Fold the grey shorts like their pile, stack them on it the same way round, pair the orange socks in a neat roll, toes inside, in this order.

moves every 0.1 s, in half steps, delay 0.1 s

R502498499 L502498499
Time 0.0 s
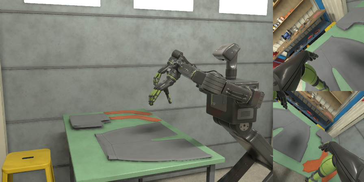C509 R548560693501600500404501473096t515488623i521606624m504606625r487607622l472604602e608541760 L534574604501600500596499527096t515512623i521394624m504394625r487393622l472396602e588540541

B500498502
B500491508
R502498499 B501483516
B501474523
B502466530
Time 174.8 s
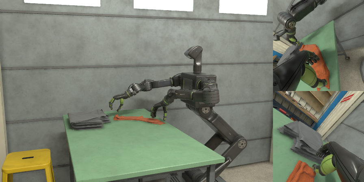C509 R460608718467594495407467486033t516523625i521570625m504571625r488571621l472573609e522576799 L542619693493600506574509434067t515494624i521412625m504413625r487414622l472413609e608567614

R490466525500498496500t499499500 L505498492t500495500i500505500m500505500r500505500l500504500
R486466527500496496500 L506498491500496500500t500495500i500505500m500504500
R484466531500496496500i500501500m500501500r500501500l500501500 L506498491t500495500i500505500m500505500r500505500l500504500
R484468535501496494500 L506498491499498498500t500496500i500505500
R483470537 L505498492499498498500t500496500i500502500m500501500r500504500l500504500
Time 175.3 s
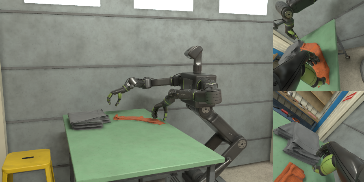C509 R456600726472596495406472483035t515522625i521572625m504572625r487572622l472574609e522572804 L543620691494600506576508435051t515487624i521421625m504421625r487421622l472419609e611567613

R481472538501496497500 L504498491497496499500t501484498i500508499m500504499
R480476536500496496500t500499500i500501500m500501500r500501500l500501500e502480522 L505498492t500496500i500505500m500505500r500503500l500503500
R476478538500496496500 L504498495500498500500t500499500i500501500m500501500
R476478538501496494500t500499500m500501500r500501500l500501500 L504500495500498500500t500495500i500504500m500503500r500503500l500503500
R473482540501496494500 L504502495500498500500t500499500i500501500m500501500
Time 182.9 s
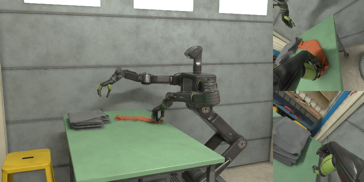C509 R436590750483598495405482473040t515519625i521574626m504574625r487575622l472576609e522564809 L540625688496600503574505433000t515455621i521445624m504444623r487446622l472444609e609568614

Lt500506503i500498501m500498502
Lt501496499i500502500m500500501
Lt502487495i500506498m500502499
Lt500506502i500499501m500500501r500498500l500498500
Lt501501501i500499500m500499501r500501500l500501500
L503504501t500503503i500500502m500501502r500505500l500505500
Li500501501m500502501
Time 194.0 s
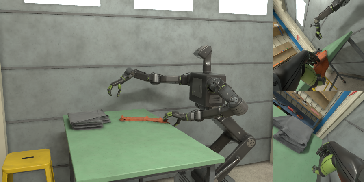C509 R456590755483598495405482473040t515519625i521574626m504574625r487575622l472576609e542564815 L558629695437573528566569470056t515489624i521418625m504418625r487417622l472415609e650583620

L494504501502504503500t500504500l501498500
L493502504500504504500l501498500
L491500505499504503500l500498500
L490498506501502502500l500498500
L488498507502500503500
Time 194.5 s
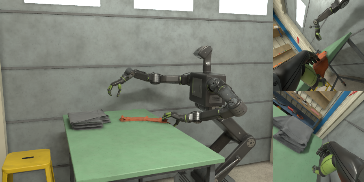C509 R456590755483598495405482473040t515519625i521574626m504574625r487575622l472576609e542564815 L556630695437571531564571469064t515492624i521414625m504414625r487413622l473411609e649585620

L489496509t500499500i500501500m500501500r500501500l499500500
L491496508l500502500
L496496505499500498500t500496500i500504500m500504500r500504500l500503500
L498494501498500497500t500493500i500504500m500501500r500506500l500506500
L500492500497500495500t500495500i500505500m500504500r500504500l500504500
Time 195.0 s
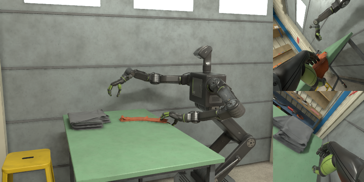C509 R456590755483598495405482473040t515519625i521574626m504574625r487575622l472576609e542564815 L553630697437571531564570469057t515489624i521417625m504416625r487417622l472415609e647587620

L503490501496500493500t500494500i500504500m500502500r500506500l500505500
L503486501495500491500t501486499i500508500m500505500r500505500l500504500
L503486501496500490500t500498500i500502500m500501500r500505500l500504500
L503486501498500492500t500491499i500507500m500504500r500505500l500504500
L503486501496500493500t499503500i500501500m500504500r500501500l500501500
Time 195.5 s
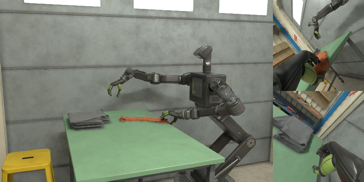C509 R456590755483598495405482473040t515519625i521574626m504574625r487575622l472576609e542564815 L554627696442577529569564467042t516479624i521424625m504420625r487425622l472423609e646583619

L503486501495500491500t500496500i500502500m500501500r500502500l500503500
L503486501495500491500t501488498i500506499m500503499r500503500l500504500
L501486502494500490500t500499500i500503500m500505500
L501486502494500487500m500504501
L501486502495500489500t499504501i500501501m500504501r500503500l500502500
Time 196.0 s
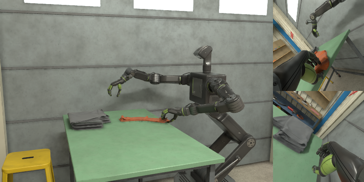C509 R456590755483598495405482473040t515519625i521574626m504574625r487575622l472576609e542564815 L554624696450583524575555463032t515475624i521429625m504427625r487428622l472427609e644578618

L501488502495500489500t500502500i500499500m500502500r500504500l500503500
L501492502494500490500t500493499i500503499m500502499r500504500l500504500
L502494503498500497500t500497500i500504500m500505500
L502496503502500503500t500493499i500504500m500502500r500502500l500503500
L501500502505500509500t500499501m500503500r500503500l500503500
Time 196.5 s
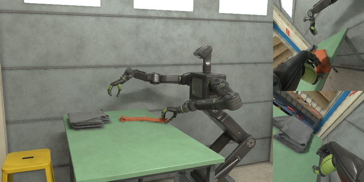C509 R456590755483598495405482473040t515519625i521574626m504574625r487575622l472576609e542564815 L555623696455586522578551462024t515472624i521433625m504432625r487433622l472431610e642576618

L500500500505500511500t500499501i500504500m500505500r500504500l500504500
L500500500506500513500t500499501
L499500503506500513500t500496500i500504500m500505500r500505500l500504500
L502502503t500496500i500504500m500505500
L502500503502500503500t500495499i500502500m500501500r500504500l500504500
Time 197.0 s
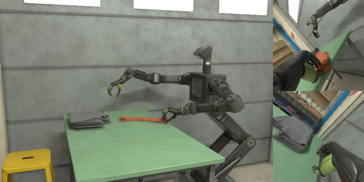C509 R456590755483598495405482473040t515519625i521574626m504574625r487575622l472576609e542564815 L554623696447580526572560465014t515468624i521439625m504439625r487440622l472437610e645579619

L501500502t501484495i500508498m500504498r500504500l500504500
Lt499496500i500504500m500505500r500506500l500506500
L501500502m500504501r500506500l501506500
L501500502t499501502i500503501m500504501r500506500l501506500
L501500502499500498500t500497501i500504501m500505500r500506500l500506500
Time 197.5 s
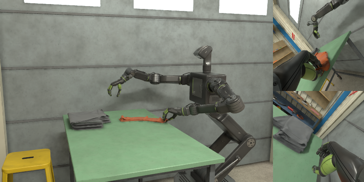C509 R456590755483598495405482473040t515519625i521574626m504574625r487575622l472576609e542564815 L554624696446580527572560465004t515462624i521443626m504444626r487448622l472445610e645580619

Lt500496500i500506500m500506499r500505500l500506500
Lt500493500i500508499m500507500
Lt500492499i500509498m500507499
Lt501490497m501504498
Lt502475490i498516494m501509495
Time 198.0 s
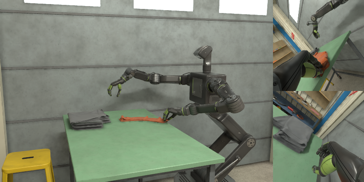C509 R456590755483598495405482473040t515519625i521574626m504574625r487575622l472576609e542564815 L554624696447580527572560465000t515462626i522448626m503447628r487452622l472451610e645579619

Lt504462482i497521491m501513493
Lt505458478i496523489m501515492
hold
Lm502513493
hold
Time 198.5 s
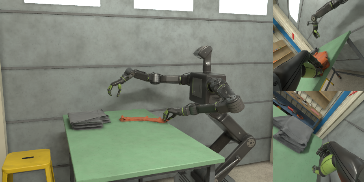C509 R456590755483598495405482473040t515519625i521574626m504574625r487575622l472576609e542564815 L554624696447580526572560465000t516461626i523448626m503448627r487453622l472451610e645579619

hold
hold
hold
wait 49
L498494501496500493500
L497490502492500486500
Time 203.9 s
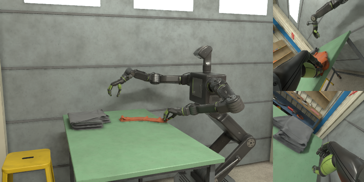C509 R456590755483598495405482473040t515519625i521574626m504574625r487575622l472576609e542564815 L554624696447581526573559465000t516459625i523447627m502452625r487453622l472451610e644579619

L496488505491500482500
L494486506489500479500e459468502
L493486507487500475500
L493486507485500472500
L493488507485500467500
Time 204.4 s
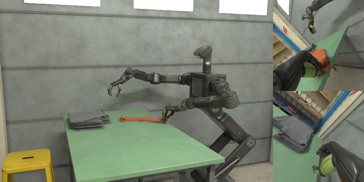C509 R456590755483598495405482473040t515519625i521574626m504574625r487575622l472576609e542564815 L553622697464592517582540459000t516459625i523447627m502452625r487453622l472451610e633570619

L491488508485500467500
L491490508483500468500
L491490508482500467500t504461479
L491490508485500467500
L491492508487502471500
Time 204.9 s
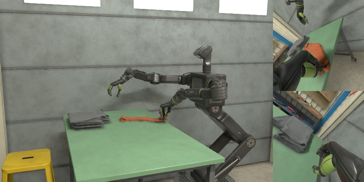C509 R456590755483598495405482473040t515519625i521574626m504574625r487575622l472576609e542564815 L551620698494600502589506455000t516459625i523447627m502452625r487453622l472451610e616560623

L493494507487502475500
L493496507490500480500
L497496507494500490500
L501496502498500497500
L503498501
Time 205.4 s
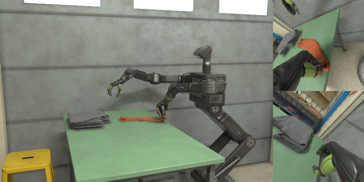C509 R456590755483598495405482473040t515519625i521574626m504574625r487575622l472576609e542564815 L550619699512599493588486455000t516458625i523447627m502452625r487453622l472451610e608556628

hold
hold
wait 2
L498498501496500493500
L495498503492500486500
L491498508490502483500
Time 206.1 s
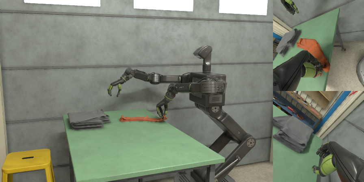C509 R456590755483598495405482473040t515519625i521574626m504574625r487575622l472576609e542564815 L549619699516598492588482455000t516458625i523447627m502452625r487453622l472451610e605555630

L491500508490502480500e459480532
L491500508488500477500e455482537
L491500508487500475500e452488541
L489500509486502473500
L488500507485502472500
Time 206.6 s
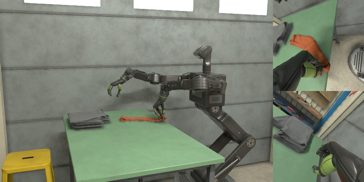C509 R456590755483598495405482473040t515519625i521574626m504574625r487575622l472576609e542565815 L547619700536591481581459457000t516458625i523447627m502452625r487453622l472451610e593551639

L489500509483500473500
L489502509484500474500
L491504508486500473500
L490506506486500473500
L490508506485500476500
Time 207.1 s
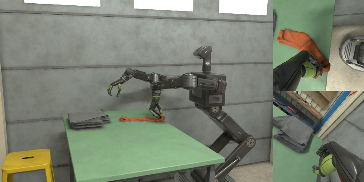C509 R456590755483598495405482473040t515519625i521574626m504574625r487575622l472576609e542564815 L544619702558575469566434465000t516458625i523446627m502452625r487453622l472451610e581552653

L491510505486500478500
L493510504487500480500
L496508505490500480500
L495508503491500482500
L497506502492500486500
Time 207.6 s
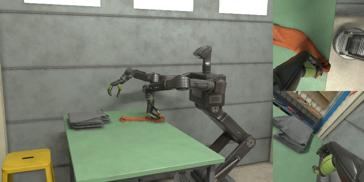C509 R456590755483598495405482473040t515519625i521574626m504574625r487575622l472576609e542564815 L542622703572558462551418473000t516458625i523446627m502452625r487453622l472451610e574556666

L498502501
L502500499499502498500
hold
L502498499500500500500
hold
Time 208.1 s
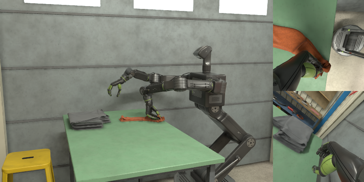C509 R456590755483598495405482473040t515519625i521574626m504574625r487575622l472576609e542564815 L542622703575553460547415475000t516458625i523447627m502452625r487453622l472451610e573557668

L503498501
hold
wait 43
L498498501
L496498505500502500500
L494498506
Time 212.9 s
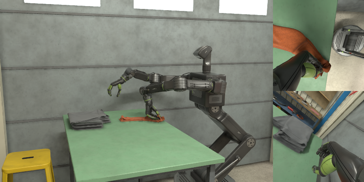C509 R456590755483598495405482473040t515519625i521574626m504574625r487575622l472576609e542564815 L541622704574553459547415475000t516458625i523447627m502452625r487453622l472451610e572557669

L494498506
L495498503
L495498503501500502500
L499496503505500509500
L503494501509500515500e510484475
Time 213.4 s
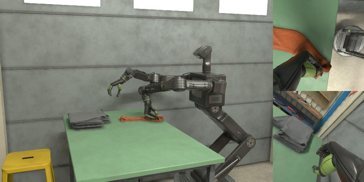C509 R455590755483598495405482473040t515519625i521574626m504574625r487575622l472576609e542564815 L539622705573556460549417473000t516458625i523446627m502452625r487453622l472451610e572557670

L503494498510500520500
L503496498511500521500
L503496498514500522500
L503496498514500522500
L504494500514500522500
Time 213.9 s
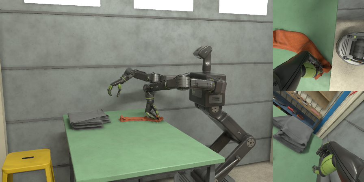C509 R456590755483598495405482473040t515519625i521574626m504574625r487575622l472576609e542564815 L539622705560573467564431465000t516458625i523446627m502452625r487453622l472451610e577553659

L504494500513500520500
L503496498511500521500t502471486i496519492m502505497r500498500l500497500
L503496498510500520500t500488495i497508497m502500499r500495500l500494500
L503496498510500517500t499503499i498498499m502493500r501494499l500493500
L504498500510500517500t498503499i497500498r500494500l500496499
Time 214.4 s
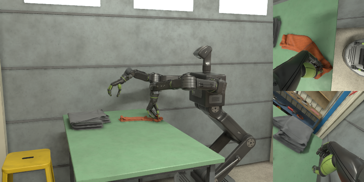C509 R456590755483598495405482473040t515519625i521574626m504574625r487575622l472576609e542564815 L539622705545586475575449458000t516459625i522445627m503449625r487448622l473446610e584553649

L504498500510500517500t498505499i498497498m501493500r500494500l500495500
L503498498509500515500t499505500m501494501l500495500
L503498498509500515500t499504500
L504498500509500518500t500502500i500498500m500498500r500498500l500498500e521496477
L503498498512500523500i500499501m499500500l500499500
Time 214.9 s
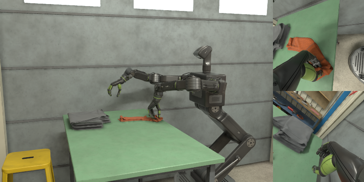C509 R456590755483598495405482473040t515519625i521574626m504574625r487575622l472576609e542564815 L539622705530594483582465455009t514465624i520442625m505441625r487442622l473440609e590553642

L503496498515500528500i501499501m499500500r500498500l500498500
L506498499518500529500
L506500499518500529500t500502500i500498500m500498500r500497500l500497500
L503500498517500532500r500498500l500498500
L504500500517500532500t500503500i500497500m500497500r500497500l500497500
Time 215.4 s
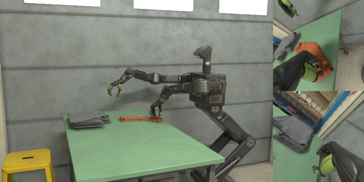C509 R456590755483598495405482473040t515519625i521574626m504574625r487575622l472576609e542564815 L538622705503600498587497452012t515467624i521440625m504439625r487439622l472437609e601558632

L504502500515500528500
L504502500516500526500t501503501i500497500m500498500r500498500l500498500
L504502500514500522500t501503501
L504502500509500518500t501503500i500498500m500498500r500498500l500498500
L503502501507500512500t501503500
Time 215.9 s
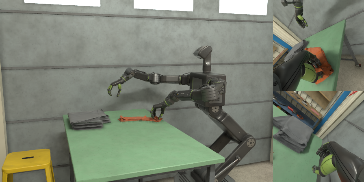C509 R456590755483598495405482473040t515519625i521574626m504574625r487575622l472576609e542564815 L538623706480597511585523453018t515470624i521436625m504436625r487436622l472434609e610567626

L503502501504500507500t501503500
hold
hold
hold
L498498504495498489500t501501501l500501500
L496494505490496480500
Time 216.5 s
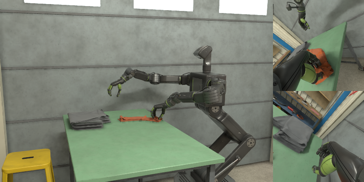C509 R456590755483598495405482473040t515519625i521574626m504574625r487575622l472576609e542564815 L538623706478597512585525453020t515471624i521436626m504435625r487435622l472433609e610567626

L495492508487494475500
L497490507487496475500t501503500i500497500m500498500r500498500l500497500e457456529
L502486503485498472500
L506486501483498473500t500505500i500495500m500495500r500495500l500495500
L509490499490500483500t499503500
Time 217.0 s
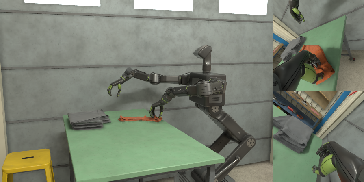C509 R456590755483598495405482473040t515519625i521574626m504574625r487575622l472576609e542564815 L538621706502600500589498455026t516474625i521433626m504433625r487433622l472431609e600556633

L510494496t499504500i500496500m500495500r500495500l500495500
L510496494499500498500i500497500
L511496495500500500500t500504500i500496500m500496500r500496500l500495500
L510500496503500505500l500497500
L510504496505500509500t500504500i500496500m500496500r500496500l500496500
